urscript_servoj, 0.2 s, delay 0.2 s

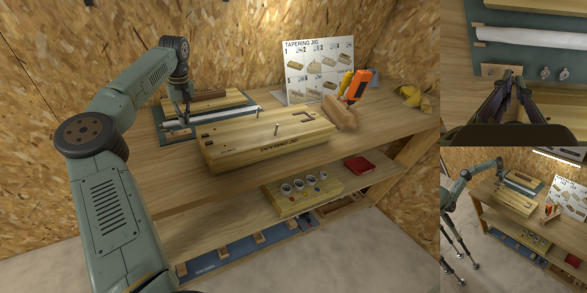R joints -16 104 84 60 81 102 133, 839 -168 80, 0 0 -100, 1 -100 0, 7. Torso joints 618. Base. Camera 233 -35 475, 68 -32 -66, -42 -91 0
servoj([-0.2744, 1.8146, 1.4711, 1.0520, 1.4072, 1.7780, 2.3244])
rq_move(240)
set_torso([0.618])
set_base([0.000, 0.000, 0.0000])

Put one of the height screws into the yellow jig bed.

servoj([-0.2260, 1.9003, 1.4455, 1.0933, 1.3292, 1.8278, 1.7395])
rq_move(255)
set_base([0.000, 0.000, -0.0001])
